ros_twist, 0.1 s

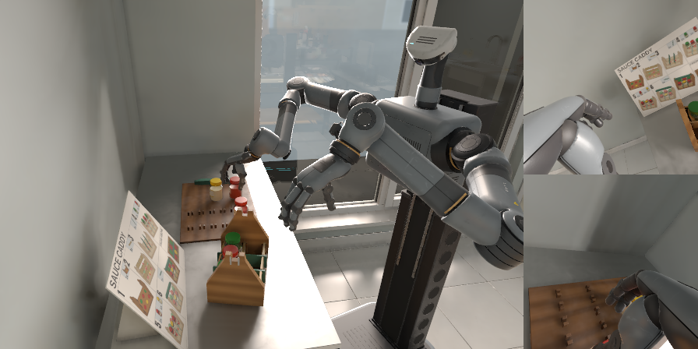R 540 -351 197, 13 3 -99, 44 -90 3, 56, tips 17 10 124, 27 83 125, 6 83 125, -13 40 67. L 568 188 398, 0 0 -100, -100 0 0, 96, tips 17 13 122, 29 -106 123, 6 -107 125, -18 -107 121. Camera 947 724 811, -39 -80 -45, -90 43 2

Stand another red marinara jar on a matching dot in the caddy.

right_twist: {linear: {x: -0.100, y: -0.207, z: -0.070}, angular: {x: 0.04, y: -0.08, z: -0.45}}
right_gripper: {position: 0.056}
right_thumb: {thumb_x: 0.000, thumb_y: 0.000, thumb_z: 0.000}
right_index: {index_x: 0.000, index_y: 0.000, index_z: 0.000}
right_middle: {middle_x: 0.000, middle_y: 0.000, middle_z: 0.000}
right_ring: {ring_x: 0.000, ring_y: 0.000, ring_z: 0.000}
left_twist: {linear: {x: 0.000, y: 0.000, z: 0.000}, angular: {x: 0.00, y: 0.00, z: 0.00}}
left_gripper: {position: 0.096}
left_thumb: {thumb_x: 0.000, thumb_y: 0.000, thumb_z: 0.000}
left_index: {index_x: 0.000, index_y: 0.000, index_z: 0.000}
left_middle: {middle_x: 0.000, middle_y: 0.000, middle_z: 0.000}
left_ring: {ring_x: 0.000, ring_y: 0.000, ring_z: 0.000}
